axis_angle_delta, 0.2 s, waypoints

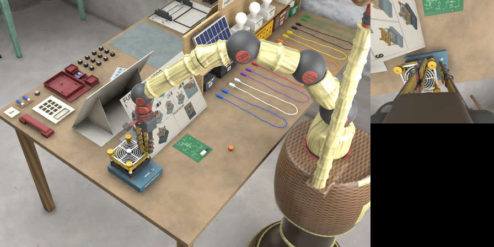R 625 382 938, 0 0 -100, -99 13 0, 32. Base. Camera -287 1284 2323, 44 -56 -70, -79 -62 0

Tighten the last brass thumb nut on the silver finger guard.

position: 0.0 -0.1 0.0; rotation: 0.00 0.00 1.00 27.7
base: 0.0 0.0 0.0
